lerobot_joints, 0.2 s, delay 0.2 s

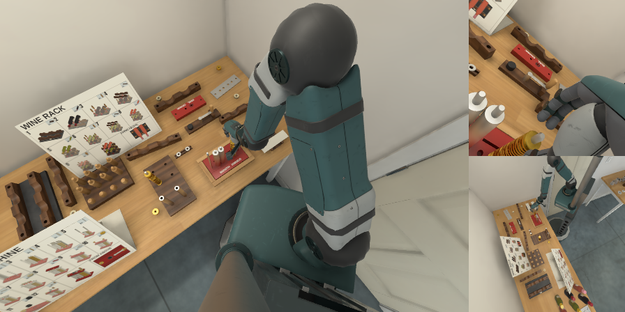R joints -46 36 139 -33 -1, 335 307 175, 1 0 -100, 69 73 1, 38, tips 15 20 124, 24 73 125, 7 73 125. Torso joints 798. Base. Head 18 69. Camera -7 191 924, 34 11 -93, 31 -95 0
{"j1.pos": -46.1, "j2.pos": 36.3, "j3.pos": 139.1, "j4.pos": -32.9, "j5.pos": -0.8, "grip.pos": 39, "thumb_x.pos": 14.9, "thumb_y.pos": 20.3, "thumb_z.pos": 124.4, "index_x.pos": 23.8, "index_y.pos": 73.0, "index_z.pos": 125.0, "middle_x.pos": 6.6, "middle_y.pos": 73.4, "middle_z.pos": 125.3, "t1.pos": 798.4, "forward.pos": 0.0, "left.pos": 0.0, "turn_left.pos": 0.0, "pan.pos": 17.9, "tilt.pos": 68.8}

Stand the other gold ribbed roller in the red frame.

{"j1.pos": -46.1, "j2.pos": 29.8, "j3.pos": 140.6, "j4.pos": -27.8, "j5.pos": -0.8, "grip.pos": 39, "thumb_x.pos": 15.1, "thumb_y.pos": 20.4, "thumb_z.pos": 124.4, "index_x.pos": 23.7, "index_y.pos": 73.0, "index_z.pos": 125.0, "middle_x.pos": 6.7, "middle_y.pos": 73.3, "middle_z.pos": 125.3, "t1.pos": 798.3, "forward.pos": 0.0, "left.pos": 0.0, "turn_left.pos": 0.0, "pan.pos": 17.8, "tilt.pos": 68.7}
